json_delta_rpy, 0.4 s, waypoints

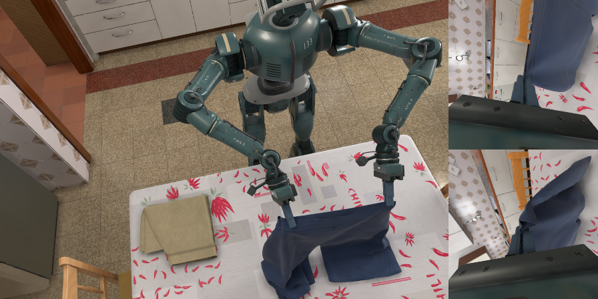R 671 -172 354, 84 8 -54, -54 -4 -84, 3. L 682 139 350, 82 -18 -55, -54 11 -83, 3. Base. Camera 997 -340 1404, -52 2 -85, 22 97 -11

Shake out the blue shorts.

{"right": {"position": {"x": -55.4, "y": 3.7, "z": -55.9}, "rotation": {"roll": -0.6, "pitch": 2.7, "yaw": -0.4}, "grip": 0.01}, "left": {"position": {"x": -57.4, "y": 3.5, "z": -55.2}, "rotation": {"roll": 0.8, "pitch": 2.8, "yaw": 0.0}, "grip": 0.05}}
